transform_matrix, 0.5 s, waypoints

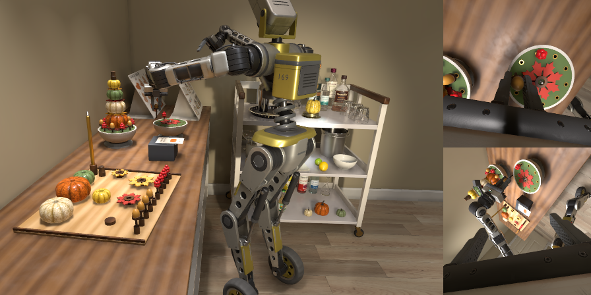R 557 -97 395, -12 75 -65, -26 -65 -71, 110. L 594 205 155, 16 -10 -98, -52 -86 0, 21. Base. Camera -742 1089 520, 66 -67 -34, -71 -71 4
right matrix: 0.957 -0.263 -0.121 0.557 -0.085 -0.655 0.751 -0.097 -0.277 -0.709 -0.649 0.395; gripper: 0.110
left matrix: 0.841 -0.516 0.163 0.594 -0.505 -0.857 -0.102 0.205 0.193 0.003 -0.981 0.155; gripper: 0.021
base: 0.000 0.000 0.000

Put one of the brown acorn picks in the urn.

right matrix: 0.957 -0.263 -0.121 0.557 -0.084 -0.654 0.752 -0.097 -0.277 -0.709 -0.648 0.395
left matrix: 0.827 -0.537 0.166 0.609 -0.526 -0.843 -0.108 0.186 0.198 0.002 -0.980 0.147; gripper: 0.018
